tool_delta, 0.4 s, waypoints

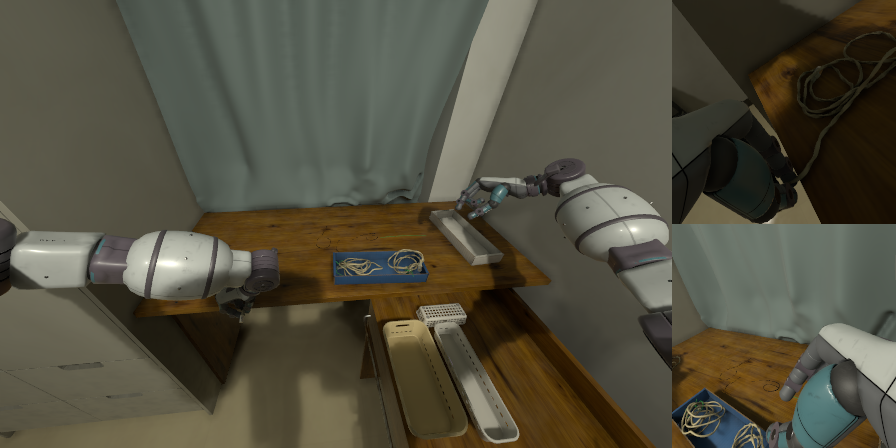R 436 395 637, -66 72 -22, -40 -8 91, 16, tips 21 33 153, 23 84 155, 9 54 93. L -300 644 431, 0 100 8, 100 0 0, 0, tips 22 -48 153, 30 -65 155, 5 -68 155. Base. Head 0 35. Camera 750, 0 58 81, 100 0 0

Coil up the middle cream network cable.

R500500500500500500501t500499499i500500500m500500500 L512497467500500500501t501486495i499510496m501506497 B499500500
